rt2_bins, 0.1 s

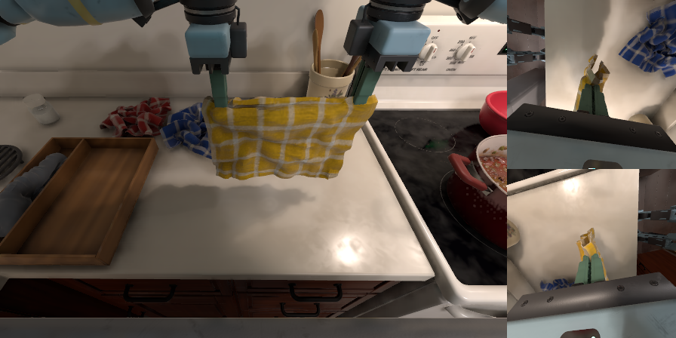R 489 -176 1171, -1 0 -100, -100 0 1, 2. L 488 53 1169, -1 0 -100, 100 0 -1, 2. Base. Head 0 49. Camera 159 -1 1372, 66 0 -75, 0 -100 0

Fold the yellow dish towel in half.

0 128 128 128 128 128 128 247 128 128 128 128 128 128 248 128 141 128 128 128
